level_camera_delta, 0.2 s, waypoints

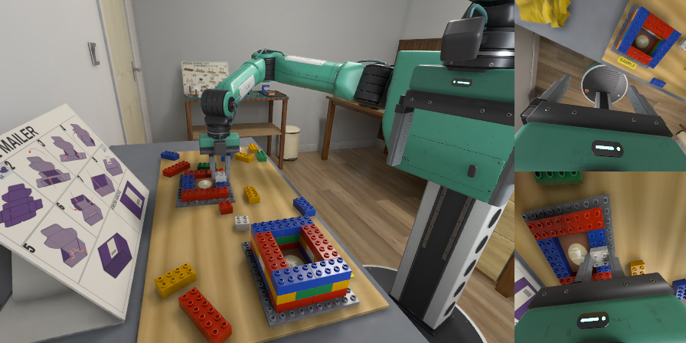R -102 335 699, 0 100 0, 98 0 21, 30. L 230 129 288, 0 100 0, -51 0 86, 110. Base. Camera 389, 1 42 91, 100 -3 0

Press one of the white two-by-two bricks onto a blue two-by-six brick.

R500502500500501500516 L499500500 B500500500
